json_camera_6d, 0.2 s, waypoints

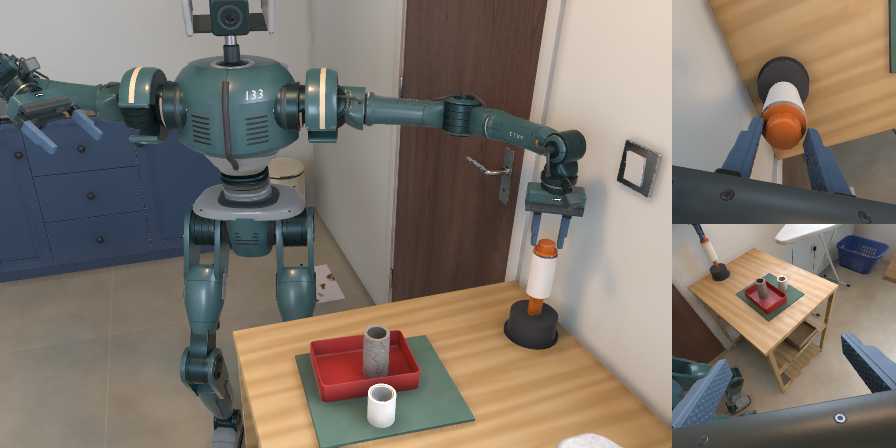R -517 -167 1188, 75 66 -7, -38 34 -86, 110. L 445 35 1267, 0 89 46, -97 -12 22, 42. Base. Camera 859, 0 -89 -46
{"right": {"position": [-0.517, -0.167, 1.188], "rotation": [0.547, -0.668, -0.504, -0.380, 0.339, -0.861], "gripper": 0.110}, "left": {"position": [0.445, 0.035, 1.267], "rotation": [-0.253, 0.447, -0.858, -0.968, -0.119, 0.223], "gripper": 0.042}, "base": [0.000, 0.000, 0.000]}

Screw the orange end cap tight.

{"right": {"position": [-0.517, -0.167, 1.188], "rotation": [0.547, -0.668, -0.504, -0.380, 0.339, -0.861], "gripper": 0.110}, "left": {"position": [0.444, 0.035, 1.267], "rotation": [0.180, 0.454, -0.872, -0.984, 0.081, -0.160], "gripper": 0.042}, "base": [0.000, 0.000, 0.000]}
